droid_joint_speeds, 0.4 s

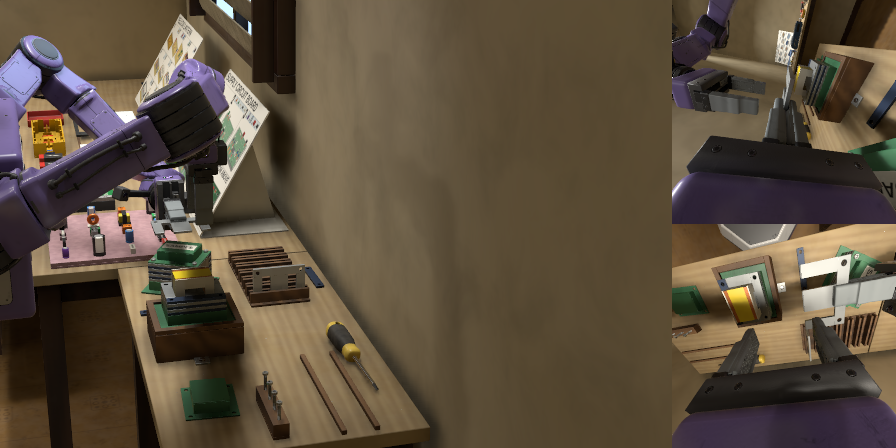R joints 118 4 79 90 -32 -99 112, 409 86 979, 0 0 -100, 1 100 0, 76. L joints 134 69 10 116 44 -74 -27, 385 174 928, -1 -100 0, 0 0 -100, 5. Torso joints 676. Base. Camera 120 -1618 1591, 28 90 -35, 96 -29 2

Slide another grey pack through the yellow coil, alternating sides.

[-0.14, -0.45, -0.04, -0.62, 0.00, -0.04, -0.13, 0.19, -0.01, 0.00, 0.01, 0.00, 0.00, 0.01, -0.01, 1.00, 0.001, 0.000, 0.000, 0.000]
